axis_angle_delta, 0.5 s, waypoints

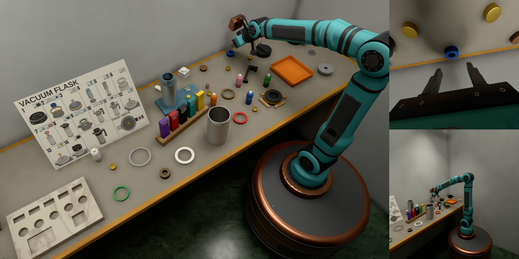R 710 81 79, 60 11 -79, -18 98 -1, 58. Camera -294 839 1017, 53 -28 -80, -46 -89 1

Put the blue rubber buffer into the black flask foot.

position: 2.2 0.1 -1.1; rotation: 0.15 -0.65 -0.74 4.8
